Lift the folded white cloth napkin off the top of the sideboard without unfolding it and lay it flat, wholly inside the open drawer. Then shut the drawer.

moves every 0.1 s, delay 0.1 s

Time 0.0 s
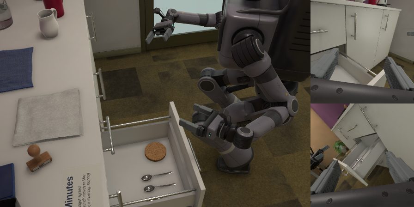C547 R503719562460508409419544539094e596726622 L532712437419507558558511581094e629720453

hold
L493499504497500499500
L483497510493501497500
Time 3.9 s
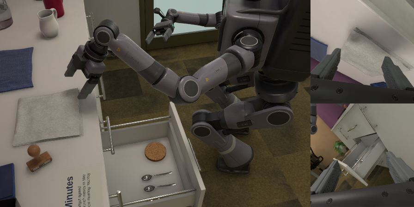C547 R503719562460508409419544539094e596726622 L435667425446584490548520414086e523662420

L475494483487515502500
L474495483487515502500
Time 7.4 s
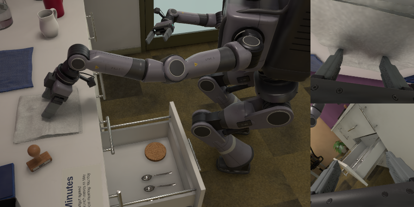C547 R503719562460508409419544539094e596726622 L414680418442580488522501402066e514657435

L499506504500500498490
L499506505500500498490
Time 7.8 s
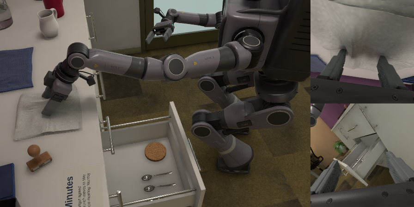C547 R503719562460508409419544539094e596726622 L414680419442581488521501402057e514657436

L499506504500500499490
L499506504500500499490
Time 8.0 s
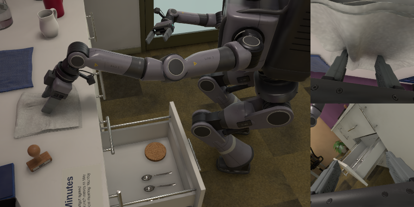C547 R503719562460508409419544539094e596726622 L413680420442580488522501402046e514657436

L499506505500500499490
L499506505500500499490
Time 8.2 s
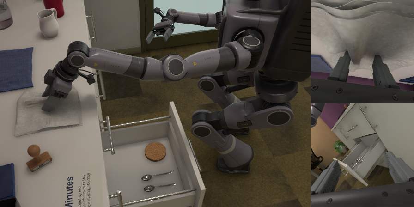C547 R503719562460508409419544539094e596726622 L413680421441580488522501402036e514657436

L499506504500500498490
L499506503500500498490
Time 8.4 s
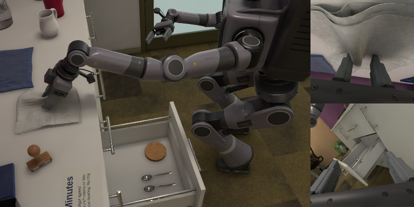C547 R503719562460508409419544539094e596726622 L413680422441580488522501402026e513657437

L500506501500500499490
L500506500500500499490
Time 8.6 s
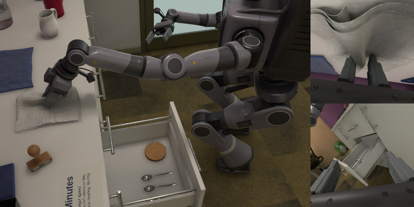C547 R503719562460508409419544539094e596726622 L413680422442580487522500402016e513657437

L500506499500500499492
hold
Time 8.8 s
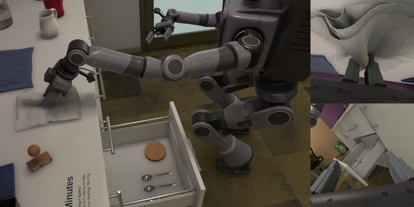C547 R503719562460508409419544539094e596726622 L413680423442580488521500402008e513657437

hold
hold
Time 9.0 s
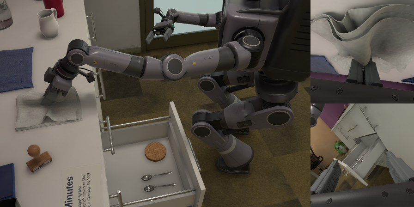C547 R503719562460508409419544539094e596726622 L413680423442580488521500402008e513657437

L500505499
L501499497
L503490495499500499500
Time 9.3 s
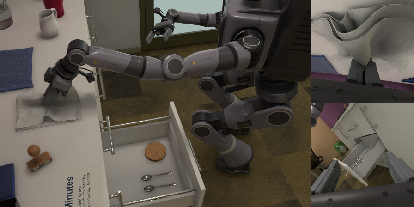C547 R503719562460508409419544539094e596726622 L413680422442581488521500402008e513657437

L504477492498500500500
L506466491497500501500
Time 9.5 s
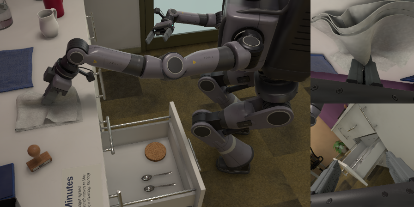C547 R503719562460508409419544539094e596726622 L414674420442580486521499402008e513654438

L509461492496500501500
L513461492496500501500
